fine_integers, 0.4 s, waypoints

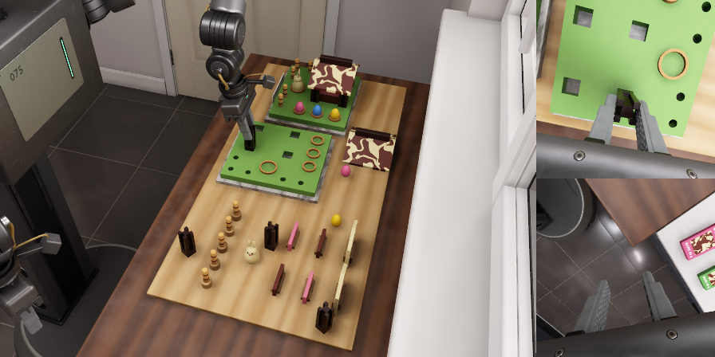R 339 -415 210, 0 0 -100, 94 -34 0, 40. L 477 250 97, 25 2 -97, 6 -100 0, 24. Camera 857 -702 1006, -22 65 -73, 94 33 0
33885,-41514,20956,-25742,-17980,58,3967,47681,25020,9676,-31045,-1003,-3966,2375

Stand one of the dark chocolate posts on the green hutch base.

33886,-41514,20958,-25741,-17980,57,3967,47705,24979,8222,-31051,-1001,-3975,2211
